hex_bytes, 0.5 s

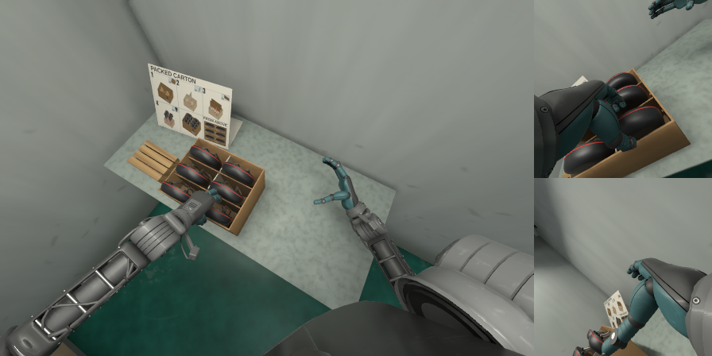R 173 602 237, -96 -6 26, 27 -21 94, 96, tips 15 -27 115, 21 120 115, 4 120 117, -13 121 113. L -184 634 145, -3 100 10, -45 7 -89, 63, tips 15 -8 124, 23 -86 126, 6 -85 126, -10 -41 63. Base. Head -30 68. Camera 896, 0 93 38, 100 0 0

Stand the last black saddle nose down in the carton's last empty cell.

8008008008008008000008008008008008008008008008008008008007B59284378008008005898008008008008008008008008007FD80780C800800800800800
